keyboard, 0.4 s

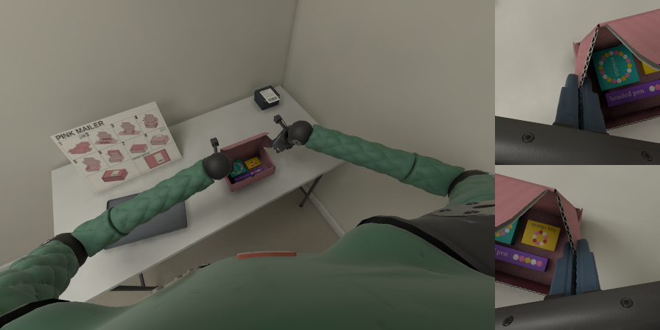R 113 718 563, -37 82 43, 61 -14 78, 2. L -120 718 449, -12 83 55, 99 14 1, 2. Base. Camera 881, 0 85 53, 100 0 0

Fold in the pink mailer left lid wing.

R> a9 f7 s15 i1 e15 j7 x2 L> d17 f7 s3 i7 q15 l3 x2
